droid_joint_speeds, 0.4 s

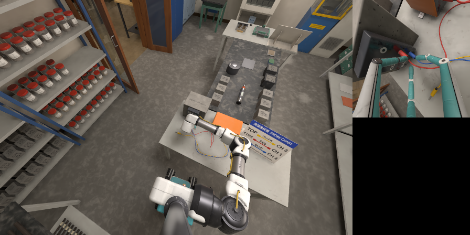R joints 69 14 -91 90 -147 81 89, 605 55 117, 58 -7 -81, -80 11 -59, 28, tips 0 -18 198, 19 11 199, -19 11 199. Torso joints 487. Base. Camera 35 19 1195, 46 16 -87, 33 -94 0

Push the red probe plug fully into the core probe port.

[0.00, 0.01, -0.01, 0.08, -0.01, 0.06, 0.05, 0.89, 0.000, 0.060, -0.010, -0.021, -0.011, -0.005, 0.019, -0.012, -0.005, 0.000, 0.000, 0.000, 0.000]
